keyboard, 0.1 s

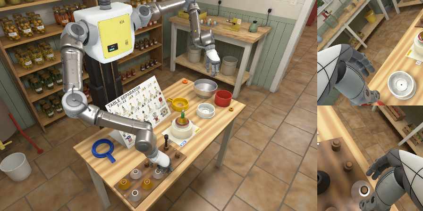R -9 903 618, -22 97 14, 94 24 -22, 56, tips 13 14 134, 26 87 136, 7 87 136, -11 44 71. L 333 689 1194, 1 100 0, -37 0 93, 42, tips 14 -21 134, 26 -80 135, 7 -80 135, -11 -44 71. Base. Camera 971, -1 63 78, 100 1 0

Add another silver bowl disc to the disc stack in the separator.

R> f5 s1
